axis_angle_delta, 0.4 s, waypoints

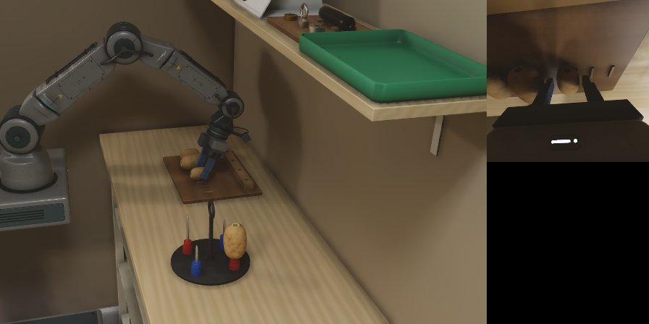R 564 -65 43, -38 0 -93, 2 -100 -1, 54. Camera 181 -1719 875, 27 86 -43, 96 -28 4

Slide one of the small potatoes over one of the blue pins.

position: -0.3 0.0 -0.9; rotation: 0.16 0.99 -0.04 1.3
